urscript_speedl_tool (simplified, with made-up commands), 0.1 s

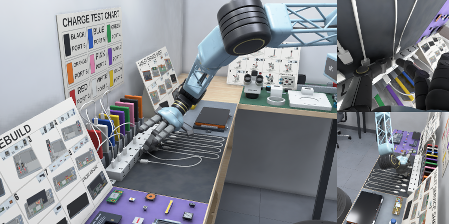R -68 538 1043, -60 60 -53, 0 -66 -75, 12, tips 0 -17 176, 30 123 159, 0 19 178, -30 125 157. Base. Camera 574, 0 36 93, 100 -1 0

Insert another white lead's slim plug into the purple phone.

speedl(in_tool([-0.001, -0.004, 0.013, 0.00, 0.00, 0.00]), a=5)
rq_move(234)
set_thumb([0.000, 0.000, 0.000])
set_index([0.000, 0.000, 0.000])
set_middle([0.000, 0.000, 0.000])
set_ring([0.000, 0.000, 0.000])
set_base([0.000, 0.000, 0.00])
